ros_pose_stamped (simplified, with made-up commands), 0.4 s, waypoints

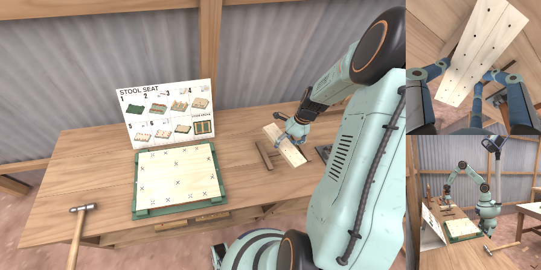R 409 -245 896, 0 -1 -100, 26 -97 1, 52, tips 0 -54 147, 14 20 142, -13 20 142. Base. Head -10 54. Camera 41 198 1552, 58 -10 -81, -17 -99 0
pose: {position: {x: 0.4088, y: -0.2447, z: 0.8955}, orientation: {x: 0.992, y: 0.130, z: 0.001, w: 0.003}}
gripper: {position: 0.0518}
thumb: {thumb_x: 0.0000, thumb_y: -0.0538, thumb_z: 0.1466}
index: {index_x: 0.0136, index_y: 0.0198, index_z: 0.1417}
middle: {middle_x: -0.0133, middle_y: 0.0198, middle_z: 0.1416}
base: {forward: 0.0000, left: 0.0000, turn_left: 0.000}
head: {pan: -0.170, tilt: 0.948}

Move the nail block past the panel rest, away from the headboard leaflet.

pose: {position: {x: 0.3574, y: -0.2252, z: 0.8962}, orientation: {x: 0.931, y: 0.365, z: -0.003, w: -0.001}}
gripper: {position: 0.0371}
thumb: {thumb_x: 0.0000, thumb_y: -0.0277, thumb_z: 0.1426}
index: {index_x: 0.0102, index_y: 0.0052, index_z: 0.1378}
middle: {middle_x: -0.0101, middle_y: 0.0052, middle_z: 0.1374}
